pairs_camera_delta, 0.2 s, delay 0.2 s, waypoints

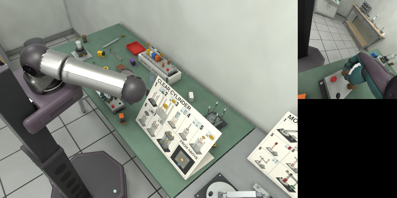R -236 5 1271, -4 65 76, -97 -21 12, 5, tips 10 35 124, 23 53 124, 7 58 125, -10 43 56, -22 42 51. Base. Camera 1009, 0 -66 -75

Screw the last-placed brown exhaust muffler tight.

position x=+1 y=-1 z=+0 rotation rx=+0.3 ry=+1.5 rz=+1.5 grip=-5 thumb thumb_x=+14 thumb_y=+24 thumb_z=-9 index index_x=-2 index_y=-7 index_z=-3 middle middle_x=-2 middle_y=-16 middle_z=-8 ring ring_x=+0 ring_y=+0 ring_z=+0 little little_x=+0 little_y=+0 little_z=+0 | base forward=+0 left=+0 turn_left=+0.0
